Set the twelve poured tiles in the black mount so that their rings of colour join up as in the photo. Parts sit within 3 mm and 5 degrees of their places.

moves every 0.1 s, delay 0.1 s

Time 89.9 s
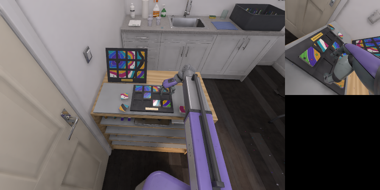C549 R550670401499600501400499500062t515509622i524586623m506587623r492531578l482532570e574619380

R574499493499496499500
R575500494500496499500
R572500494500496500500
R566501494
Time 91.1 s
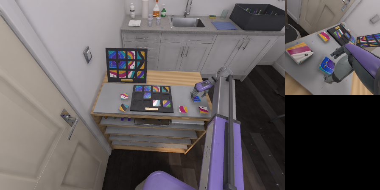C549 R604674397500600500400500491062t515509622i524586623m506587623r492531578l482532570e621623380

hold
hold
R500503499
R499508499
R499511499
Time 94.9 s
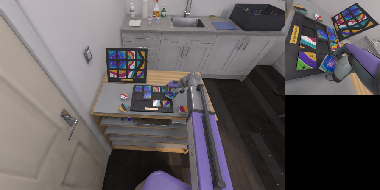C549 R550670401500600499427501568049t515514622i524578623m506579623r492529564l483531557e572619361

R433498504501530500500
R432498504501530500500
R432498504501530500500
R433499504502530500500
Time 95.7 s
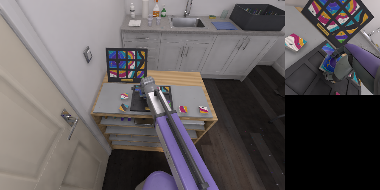C549 R499670405500600500498500600049t515514622i524578623m506579623r492529564l483531557e511620353

R482503501501509500500
R491503500500504500500
R497503499
R500502499
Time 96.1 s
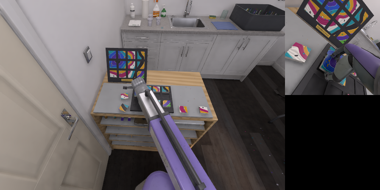C549 R494672405500600500506500600049t515514622i524578623m506579623r492529564l483531557e505621354

hold
hold
hold
R501503500
R502507500
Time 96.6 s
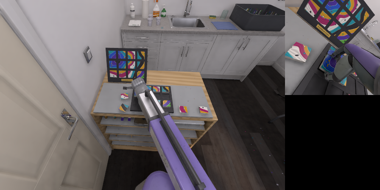C549 R494672405500600500506500600049t515514622i524578623m506579623r492529564l483531557e505621354

R502509500
R501508500
R500505500
R500503499500501500500
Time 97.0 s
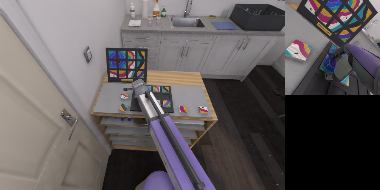C549 R494676406500600500506500600049t515514622i524578623m506579623r492529564l483531557e505624354

hold
hold
hold
Rt500508499i500495500m500495499
R501500498t501500500i500501500m500501500r500499500
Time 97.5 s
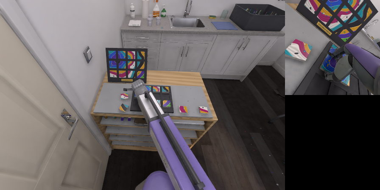C549 R494677406500600500507500600049t515514622i524579623m506579623r492529564l483531557e505625354

Rt500499500r500499500
Rr500500499
Rt500498500i499500500m500501500r500501500
Ri500501500
Rt500495500i500503500m500504500
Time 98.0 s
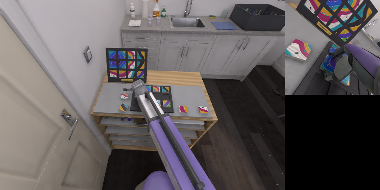C549 R494677406500600500507500600053t516512622i524581623m507581623r493529565l483531557e505625354

Ri500503500
Rt499495500m500504500
R500500499t499496500r500500499
hold
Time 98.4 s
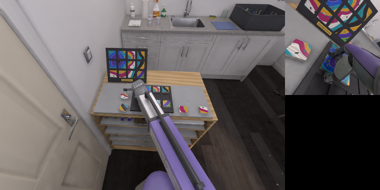C549 R494677406500600500507500600060t515509622i524584623m507583623r493529565l483531557e505625354

R500499499
R501496498t500502500
R501492498t500503500m500502500
R501487497m500501500r499500500
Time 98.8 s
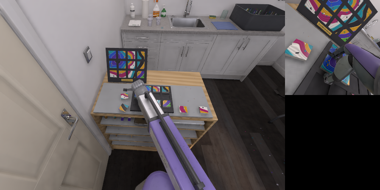C549 R494676405500600500507500600062t515508622i524584623m506585623r493529565l483531557e505625353

R500484497t500502500r499501506l499501504
R498485497500499500500m500499500r499501507l500500508
R495490498500498500500r500501504l500500510
R485494499500495500500r500501503l500500506
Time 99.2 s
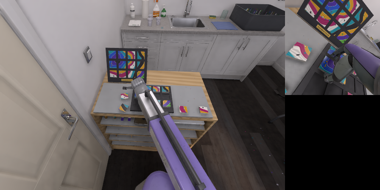C549 R493671404500600500506500600059t515510622i524584623m506585623r492530571l482531562e505621353

R472496499500492500500r500501503l499501504
R459497499500488500500r499501503l500501502
R453498498500486500500r499501503l500501502
R455501498500487501500l501501502
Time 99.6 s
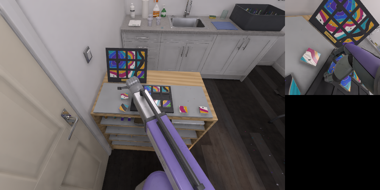C549 R479670404501600500492500600059t515510622i524584623m506585623r491531575l481532567e496619354

R463504498500489501500r500500502
R474506499500492501500
R486507499r500500501l500500501
R494506499l500500501
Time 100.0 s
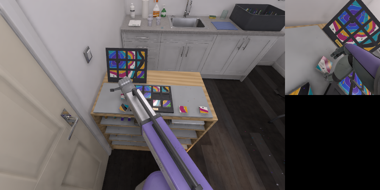C549 R468672404500600500481500598059t515510622i524584623m506585623r491531577l482532569e489620355

R499504499l500500501
R500502500l500500501
R501501500500499500500
Rl501500501
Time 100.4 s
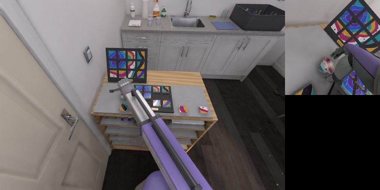C549 R467674404500600500480500598059t515510622i524584623m506585623r491532578l481532570e488622355

R501499499
hold
hold
R501503499t500498500i500502500m500501500
R501508500
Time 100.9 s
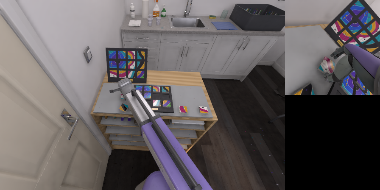C549 R467674404500600500479500598059t515510622i524584623m506585623r491532578l482532570e488623355

R501511500t500499500
R501510500
R501507499
R501504499
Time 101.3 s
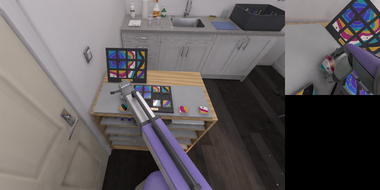C549 R467678404500600500479500598061t515509622i524586623m506586623r491532578l482532570e488626355

hold
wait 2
Rt500504500i500496500m500496500
Rt500505500i500494500m500495500
Ri500494500m500495500
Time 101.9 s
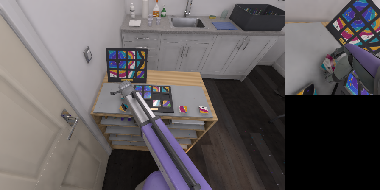C549 R467679404500600500479500598060t515510622i524585623m506585623r491532578l482532570e488627355

Rt500503500i500494500m500495500
Rt500497500i500499500m500494500
Rt500500499i500499500m500499500
Rt501508499i500497500m500498499r500499498l501500499
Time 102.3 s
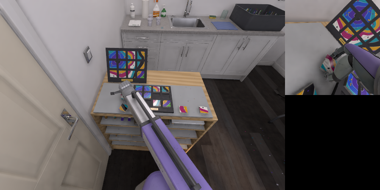C549 R467679404500600500479500598052t515512622i524580623m506579623r491532578l482532570e488627355

Rt501516498i500493500m500496499r500499496l501499496
R501496499t501516498i499492500m500493498l502499496
R501490499i499490499m500491498r500499496l502499496
R500483499t501515498r500499496l502500496
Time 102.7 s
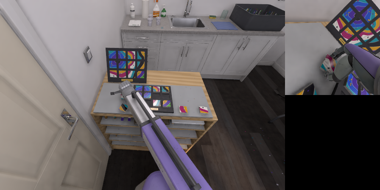C549 R467679404500600500479500598050t515514622i524579623m507580623r491531575l483531567e489627355

R500479500r500499496l501499496
R505480500501498500500t501516497r500499496l501499496
R513485499501493500500r500499496l500499496
R528490499500484500500
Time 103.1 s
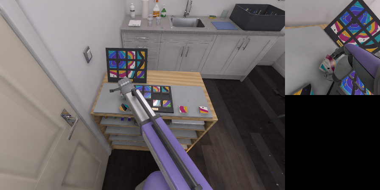C549 R468672404500600500479500598050t515513622i524578623m507579623r492530572l484530562e489621355

R548495499499472500500r500499496l500501498
R563498499500463500500r500499496
R571499499500458501500
R571500499500457501500r500500496l500501499
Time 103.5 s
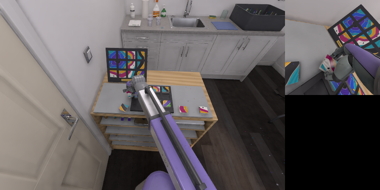C549 R484670404501600500448500586050t515514622i524579623m507579623r492528568l483530558e509619358

R572500499500457500500
R569500499500459500500
R564500499499462500500
R554501499499467500500
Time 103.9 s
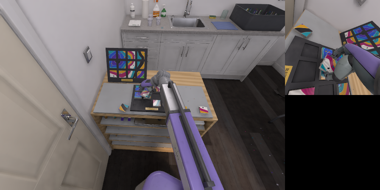C549 R510670403500600501410500545050t515514622i524579623m507579623r492528565l483531556e539619368

R542502499499475500500
R528503499499483500500
R516504499499490499500
R507503499
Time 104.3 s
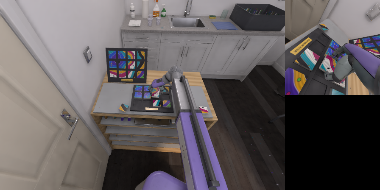C549 R527671403499600501401499510050t515514622i524579623m507579623r492528565l483531556e555620378

R502502498
R501501499
hold
R501499499
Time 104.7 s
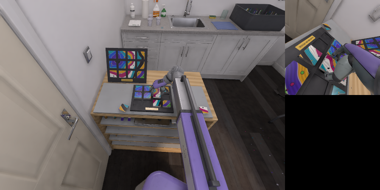C549 R529672403500600500400500506050t515514622i524579623m507579623r492528565l483531556e556621379

hold
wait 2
R500503500
R499506500500499500500
R499509500
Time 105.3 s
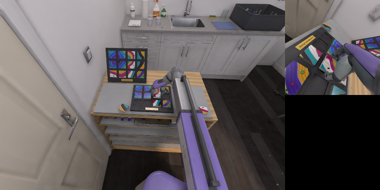C549 R529673403500600500400500507050t515514622i524579623m507579623r492528565l483531556e556622380

R500508499
R501506499
R501503499
hold
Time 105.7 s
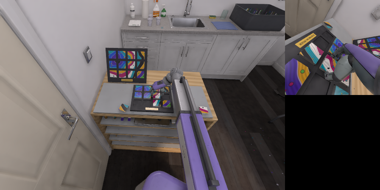C549 R529676403500600500400500506050t515514622i524579623m507579623r492528565l483531556e556625380

hold
hold
Rt500508499i500496500m500496500
R502499499t499500500i500499500m500501500r500501500
Rt500499500i500501500r500500499
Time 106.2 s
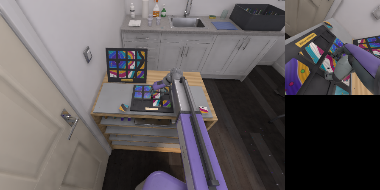C549 R529677403500600500400500506050t515514622i524579623m507579623r492528565l483531556e556625380

Rt500499500r500499500
Rt500499500i500501500m500500499r500499500
Rt500498500m500501500
Rt500496500i500503500m500503500
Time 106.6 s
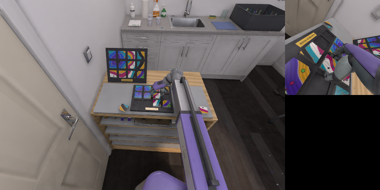C549 R529677403500600500400500506053t515512622i524581623m507581623r492528565l483531557e556625380

Rt500495500
hold
Rt500497500
Rt500501500
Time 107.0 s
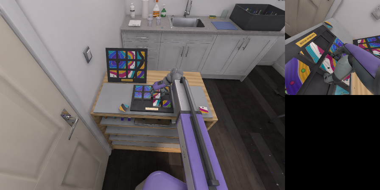C549 R529677403500600500400500506061t515507622i524584623m507584623r492528566l483531557e556625380

R501498499
R502495499t500502500
R503491498r500501501l500500501
R503487498t500501500r500502505l500499505
R502485498t500501500r500501506l499500509
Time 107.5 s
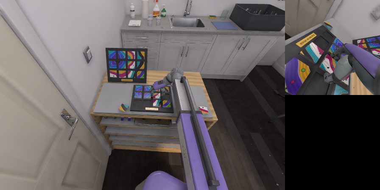C549 R529675403500600500400500506059t515509622i524584623m507584623r492528566l483531557e556624380

R503486498t500501500i500501500r500500506l500500506
R506490497r500500505l500501508
R516494494l500501506
R531496488500501500500r499501503l500501506
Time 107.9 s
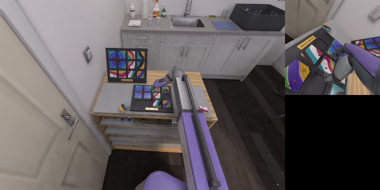C549 R531671403500600500400500506058t515510622i524584623m507584623r492529573l483531565e558620379

R546496481l500501502
R558496476500502500500r499501501l500501502
R565498473r500501501
R569499472500502500500
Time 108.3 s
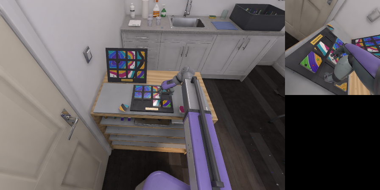C549 R546669397500600501400500507058t515510622i524585623m507584623r491530577l482532569e571619373

R569500472
R569499472499502500500
R569500473
R569500473499501499500
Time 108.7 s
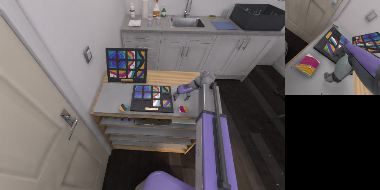C549 R576669385499600501401499510058t515510622i524585623m507584623r491531578l482532570e599619361

R566500473500501499500
R561501475500501499500
R551503479500501499500
R540506484499501499500
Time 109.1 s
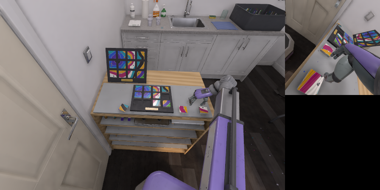C549 R597670376499600501401499512058t515510622i524585623m507584623r491531578l482532570e614619354

R527507489
R515507494
R506506497
R502505498
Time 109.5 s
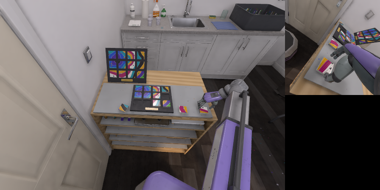C549 R609672372500600500401500513058t515510622i524585623m507584623r491531578l482532570e624622350

hold
R500501499
hold
hold
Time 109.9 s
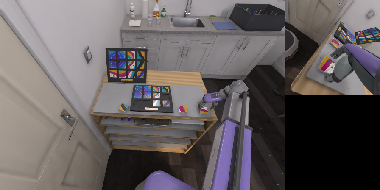C549 R610674371500600500401500512058t515510622i524585623m507584623r491531578l482532570e624623350

hold
R500503500t500499500i500502500m500503500
R499507500
R499511500
R500510500t500499500
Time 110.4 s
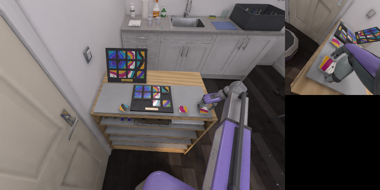C549 R609676372500600500401500512061t515510622i524586623m507586623r491531578l482532570e624624351

R500508500
R500504499
hold
hold
